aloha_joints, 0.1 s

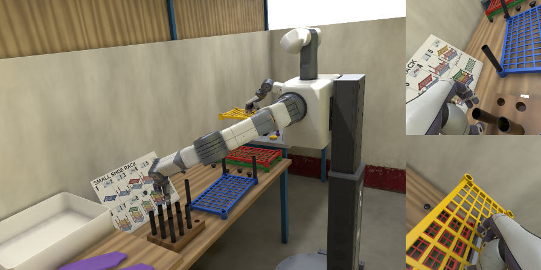R joints 32 68 -20 100 62 -70 17, 564 -446 326, 0 0 -100, 100 1 0, 33, tips 15 11 124, 15 75 125, 6 44 64, -10 41 57, -22 41 52. L joints 68 70 -94 78 123 -38 -59, 545 431 159, 0 0 -100, -71 70 0, 34, tips 14 -22 124, 24 -71 125, 6 -71 125, -10 -40 66, -21 -39 59. Torso joints 704. Base. Camera -390 1325 848, 59 -75 -30, -80 -59 -10
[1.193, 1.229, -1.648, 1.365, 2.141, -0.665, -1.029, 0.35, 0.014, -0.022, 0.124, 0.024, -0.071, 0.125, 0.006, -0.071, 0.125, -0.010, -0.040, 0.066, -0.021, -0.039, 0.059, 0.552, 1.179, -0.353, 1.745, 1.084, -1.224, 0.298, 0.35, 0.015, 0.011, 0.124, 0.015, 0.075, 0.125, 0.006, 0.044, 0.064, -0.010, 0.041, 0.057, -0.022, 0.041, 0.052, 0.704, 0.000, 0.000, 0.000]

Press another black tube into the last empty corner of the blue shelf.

[1.149, 1.202, -1.639, 1.328, 2.168, -0.640, -1.071, 0.35, 0.015, -0.022, 0.124, 0.024, -0.071, 0.125, 0.006, -0.071, 0.125, -0.010, -0.040, 0.065, -0.022, -0.039, 0.059, 0.572, 1.220, -0.335, 1.770, 1.135, -1.260, 0.301, 0.19, 0.016, 0.028, 0.122, 0.016, 0.059, 0.123, 0.006, 0.045, 0.062, -0.011, 0.042, 0.056, -0.021, 0.041, 0.051, 0.706, 0.000, 0.000, 0.000]
